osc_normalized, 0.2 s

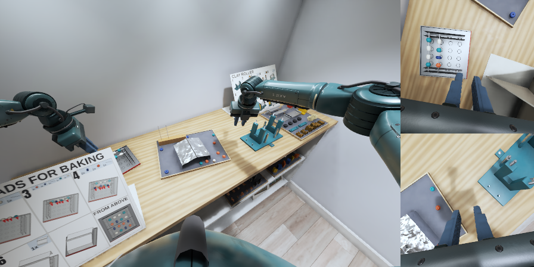R 649 -210 165, 29 -4 -96, -9 -100 1, 24. L 484 366 182, 12 -18 -98, -84 -55 0, 18. Base. Camera 114 -4 570, 76 -3 -65, -4 -100 0

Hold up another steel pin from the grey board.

[0.000, 0.000, 0.000, 0.000, 0.000, 0.000, 0.57, 0.048, -0.068, 0.002, 0.001, 0.002, -0.036, 0.68, 0.000, 0.000, 0.033]
